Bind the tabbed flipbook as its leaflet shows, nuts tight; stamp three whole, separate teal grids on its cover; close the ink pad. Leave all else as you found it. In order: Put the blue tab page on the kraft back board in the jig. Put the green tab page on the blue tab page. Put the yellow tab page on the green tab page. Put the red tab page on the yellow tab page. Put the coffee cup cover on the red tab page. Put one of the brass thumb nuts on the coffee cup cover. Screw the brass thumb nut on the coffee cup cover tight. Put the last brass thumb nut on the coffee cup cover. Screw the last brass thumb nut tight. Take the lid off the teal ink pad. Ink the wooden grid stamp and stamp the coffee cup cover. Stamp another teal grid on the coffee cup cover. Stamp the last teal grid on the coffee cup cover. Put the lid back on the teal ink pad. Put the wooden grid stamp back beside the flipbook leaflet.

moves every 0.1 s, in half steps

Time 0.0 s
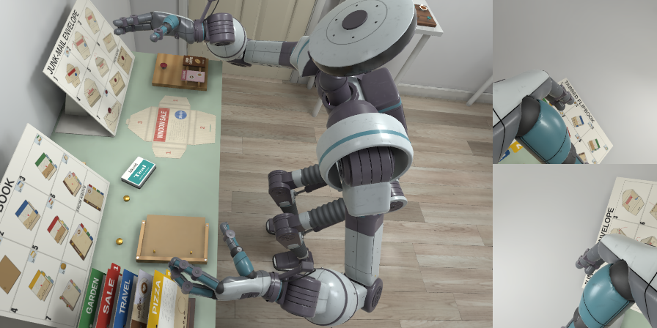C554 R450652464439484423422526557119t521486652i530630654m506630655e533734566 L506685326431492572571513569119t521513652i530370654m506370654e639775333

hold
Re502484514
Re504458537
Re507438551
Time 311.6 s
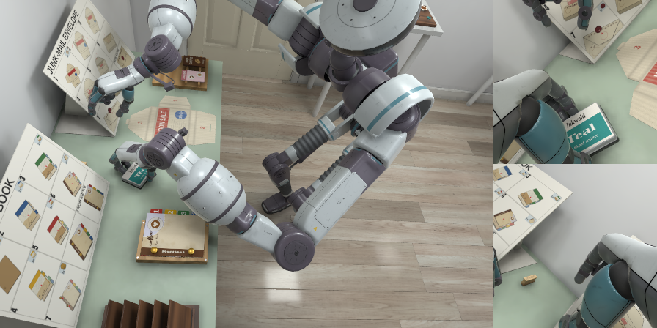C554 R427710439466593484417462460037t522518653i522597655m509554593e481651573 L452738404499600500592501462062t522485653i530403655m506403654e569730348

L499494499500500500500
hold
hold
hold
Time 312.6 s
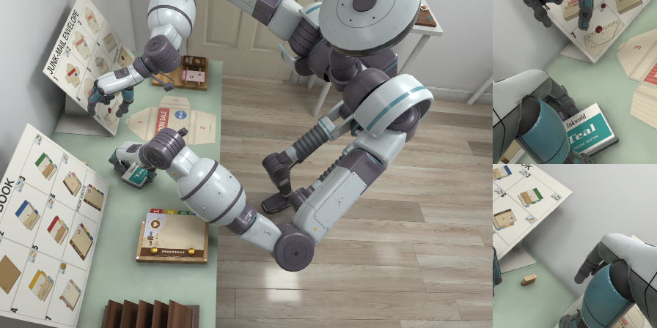C554 R426710439466593484417463460037t522518653i522597655m509554593e481651573 L452738404499600500592501462066t522488653i530402655m506401655e569729348

Lt500499500i500499500m500499499
Lt500501500i500499500m500498500
Lt500505500i500494500m500494500
Lt500508500i500490500m500491500
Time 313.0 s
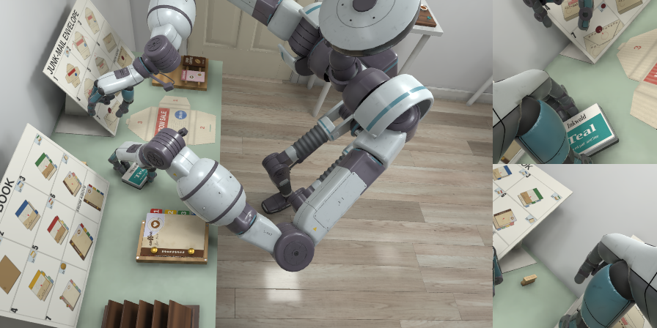C554 R426710439466593484417463460037t522518653i522597655m509554593e481651573 L452738404499600500592501462070t522489654i530399655m506398654e569729348

Lt500509500i500489500m500490500
Lt500505500m500493500
Lm500496500
hold
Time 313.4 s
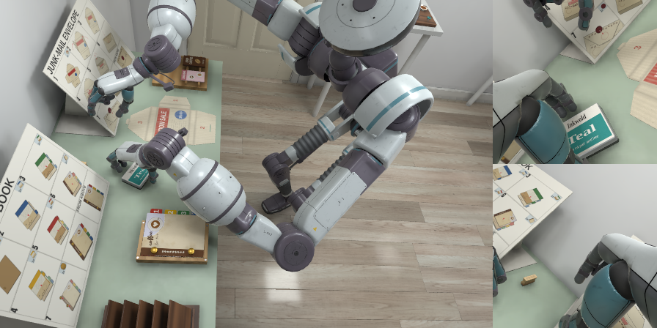C554 R426710439466593484417463460037t522518653i522597655m509554593e481651573 L452738404499600500592501462088t521497654i530388655m506388654e569729348

L500494500
L500486500
L500470500
L500454500500498500500
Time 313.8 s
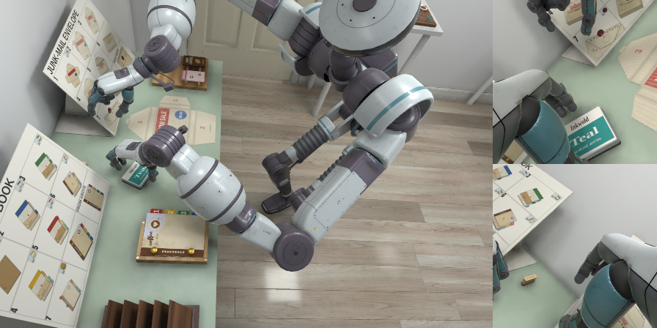C554 R426710439466593484417463460037t522518653i522597655m509554593e481651573 L452733404499600500592501462088t521497654i530388655m506388654e568728348

L496442498501494504500
L492438494503486509500
L488438493502480514500
L485440490504474519500
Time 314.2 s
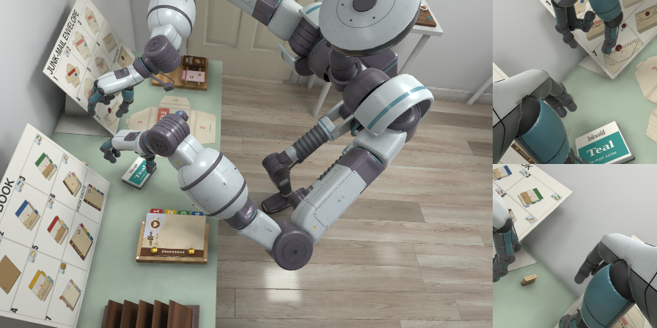C554 R426710439466593484417463460037t522518653i522597655m509554593e481651573 L450721403492600501596508472088t521497654i530388655m506388654e566724347

L483442488504472521500
L483442488504470521500
L485442490501470521500
L483442491501470521500
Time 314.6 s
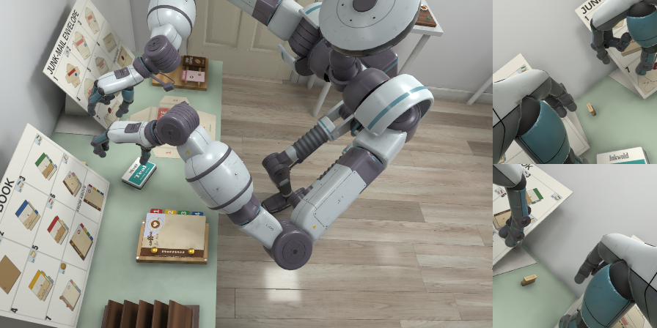C554 R427710439466593484417463460037t522518653i522597655m509554593e481651573 L446710400479598500597521490088t521497654i530388655m506388654e565724347

L483442491502472520500
L485446490502472520500e489492505
L486456491502476517500
L489468494501484513500
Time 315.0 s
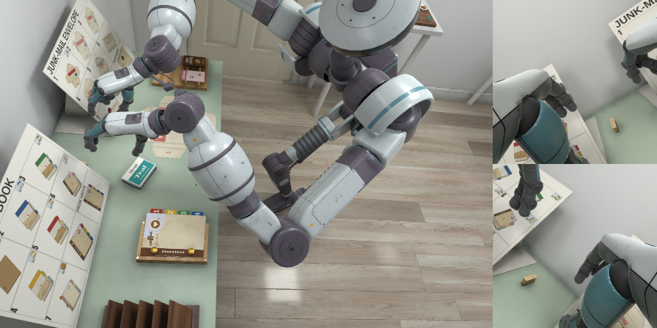C554 R427710439466593484417463460037t522518653i522597655m509554593e481651573 L442699398466594497593534510088t521497654i530388655m506388654e563723349

L494482497500492508500
L499492499
L500500500
hold
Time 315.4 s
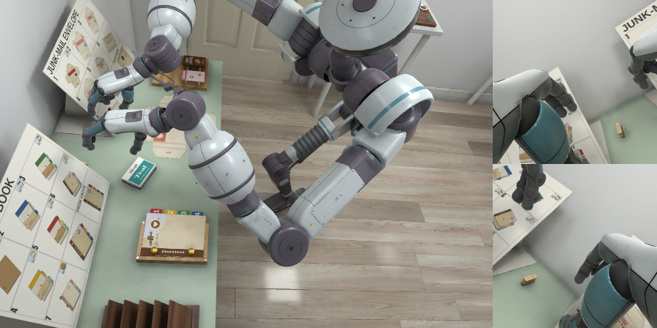C554 R427710439466593484417463460037t522518653i522597655m509554593e481651573 L442697398463593495592537512088t521497654i530388655m506388654e562723349

hold
hold
hold
hold
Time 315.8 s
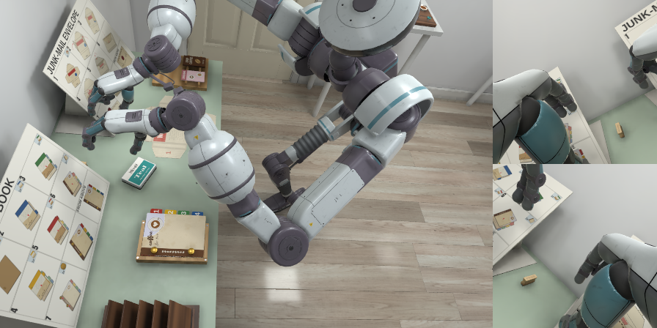C554 R426710439466593484417463460037t522518653i522597655m509554593e481651573 L442697398463593495592537512088t521497654i530388655m506388654e562723349

hold
hold
hold
hold
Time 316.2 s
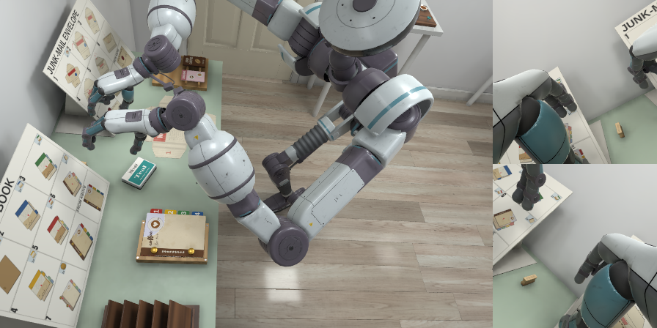C554 R426710439466593484417463460037t522518653i522597655m509554593e481651573 L442697398463593495592537512088t521497654i530388655m506388654e562723349

done
